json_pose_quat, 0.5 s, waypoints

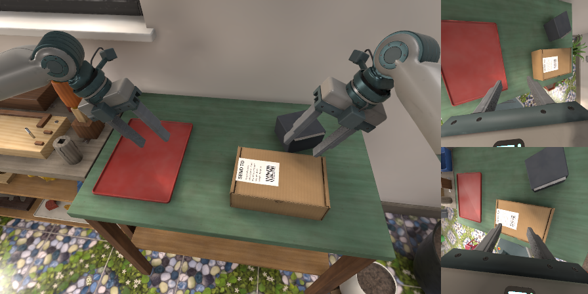R 703 -92 200, -11 40 -91, 23 -88 -42, 70. L 583 258 190, 20 -38 -90, 25 -87 42, 70. Camera 275 -91 665, 57 29 -77, 42 -91 -3
{"right": {"position": [0.703, -0.092, 0.200], "rotation": [0.211, -0.969, -0.124, 0.027], "gripper": 0.070}, "left": {"position": [0.583, 0.258, 0.190], "rotation": [0.209, 0.964, 0.143, 0.073], "gripper": 0.070}}

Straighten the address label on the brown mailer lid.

{"done": true}
